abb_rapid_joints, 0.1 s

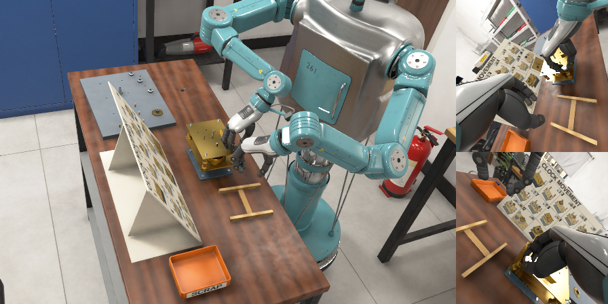R joints 92 11 -99 105 47 -96 111, 479 -9 970, 5 -1 -100, 96 -26 5, 9, tips 15 34 124, 24 58 125, 6 58 125. L joints 66 25 -38 84 71 -87 -26, 559 123 1031, 0 0 -100, -42 91 0, 33, tips 16 -23 124, 21 -71 126, 4 -71 126. Torso joints 329. Base. Camera 1267 646 1892, -55 -48 -68, -73 67 12
T_ROB_R: MoveAbsJ [92.4,11.2,-99.1,105.1,46.6,-95.6,110.8], vmax, fine, tool0;
T_ROB_R: g_MoveTo 8.9;
T_ROB_R: Set_thumb [14.7,34.3,123.6];
T_ROB_R: Set_index [24.0,58.2,125.1];
T_ROB_R: Set_middle [5.5,58.1,124.9];
T_ROB_L: MoveAbsJ [65.5,24.9,-37.8,83.6,70.8,-86.7,-25.6], vmax, fine, tool0;
T_ROB_L: g_MoveTo 33.3;
T_ROB_L: Set_thumb [15.6,-22.7,124.4];
T_ROB_L: Set_index [20.9,-71.0,125.7];
T_ROB_L: Set_middle [4.2,-71.1,125.5];
Set_torso [329.2];
Set_base [0.0,0.0,0.0];

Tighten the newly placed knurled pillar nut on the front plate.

T_ROB_R: MoveAbsJ [92.1,9.8,-98.9,103.8,47.0,-98.0,112.8], vmax, fine, tool0;
T_ROB_R: g_MoveTo 7.1;
T_ROB_R: Set_thumb [15.7,34.2,123.5];
T_ROB_R: Set_index [24.0,59.2,125.0];
T_ROB_R: Set_middle [5.5,59.1,124.9];
T_ROB_L: MoveAbsJ [65.4,24.9,-37.8,83.6,70.8,-86.6,-25.6], vmax, fine, tool0;
T_ROB_L: g_MoveTo 33.9;
T_ROB_L: Set_thumb [15.4,-21.9,124.6];
T_ROB_L: Set_index [20.9,-71.1,125.9];
T_ROB_L: Set_middle [4.2,-71.3,125.6];
